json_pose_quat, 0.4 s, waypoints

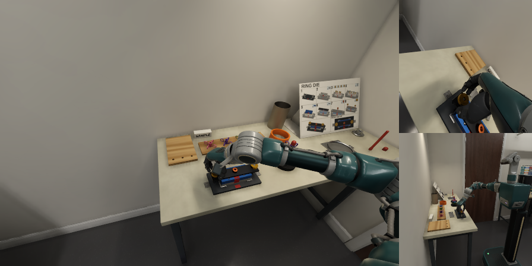R 479 -150 75, -2 -2 -100, 88 47 -3, 38, tips 15 20 124, 24 73 125, 6 73 125, -10 41 66, -22 40 59. Base. Head -11 38. Camera 137 -21 553, 77 -15 -62, -19 -98 0
{"arm": {"position": [0.479, -0.150, 0.075], "rotation": [0.003, -0.513, -0.858, 0.014], "gripper": 0.038, "thumb": [0.015, 0.020, 0.124], "index": [0.024, 0.073, 0.125], "middle": [0.006, 0.073, 0.125], "ring": [-0.010, 0.041, 0.066], "little": [-0.022, 0.040, 0.059]}, "base": [0.000, 0.000, 0.000], "head": [-0.195, 0.662]}

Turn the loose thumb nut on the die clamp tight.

{"arm": {"position": [0.480, -0.150, 0.077], "rotation": [0.006, -0.196, -0.980, 0.008], "little": [-0.021, 0.040, 0.058]}, "head": [-0.193, 0.662]}
